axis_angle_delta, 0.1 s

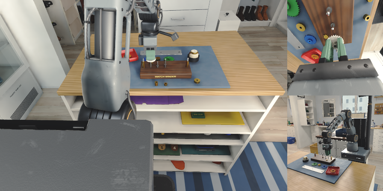R 479 -90 99, 0 0 -100, -100 -1 0, 15. Base. Camera -208 -115 503, 73 7 -68, 5 -100 -5

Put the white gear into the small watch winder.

position: 0.0 0.0 -0.4; gripper: 0.0
base: 0.0 0.0 0.0
